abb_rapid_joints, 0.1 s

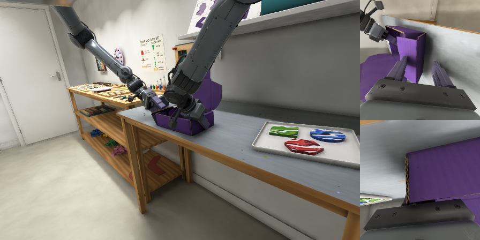R joints 54 30 -126 95 12 -61 109, 410 -122 822, 64 3 -77, -4 100 0, 14. L joints 39 50 -95 86 -10 19 111, 379 133 849, 15 -80 -58, 11 60 -80, 65. Torso joints 664. Base. Camera -108 -612 1083, 60 74 -31, 76 -65 -9
T_ROB_R: MoveAbsJ [53.7,29.5,-125.9,95.2,11.6,-61.2,108.6], vmax, fine, tool0;
T_ROB_R: g_MoveTo 13.8;
T_ROB_L: MoveAbsJ [39.0,50.0,-95.0,86.2,-10.3,19.1,110.7], vmax, fine, tool0;
T_ROB_L: g_MoveTo 65.2;
Set_torso [664.4];
Set_base [0.0,0.0,0.0];

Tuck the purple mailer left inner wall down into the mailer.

T_ROB_R: MoveAbsJ [54.1,28.2,-128.7,93.8,15.1,-61.4,108.1], vmax, fine, tool0;
T_ROB_R: g_MoveTo 11.0;
T_ROB_L: MoveAbsJ [41.0,50.2,-94.7,92.3,-13.5,9.0,112.9], vmax, fine, tool0;
T_ROB_L: g_MoveTo 62.2;
Set_base [0.1,0.0,0.0];
